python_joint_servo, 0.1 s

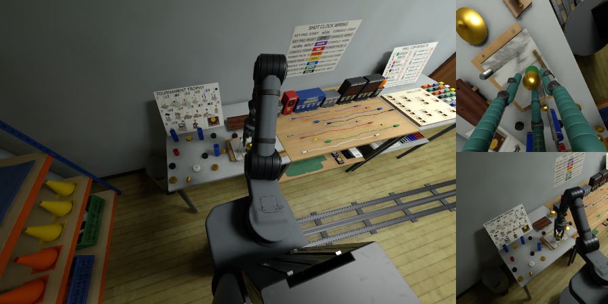R joints 12 9 41 123 -5 18 -121, 506 -144 851, 0 0 -100, -99 -11 0, 48. Torso joints 791. Base. Head -17 56. Camera 8 148 1613, 53 -16 -83, -29 -96 0
arm.servo_j([0.211, 0.151, 0.718, 2.153, -0.090, 0.309, -2.108])
arm.gripper.move(0.048)
torso.move(0.791)
base.move(0.000, 0.000, 0.000)
head.move(-0.296, 0.981)

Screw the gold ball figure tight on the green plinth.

arm.servo_j([0.289, 0.036, 0.716, 2.159, -0.082, 0.303, -2.528])
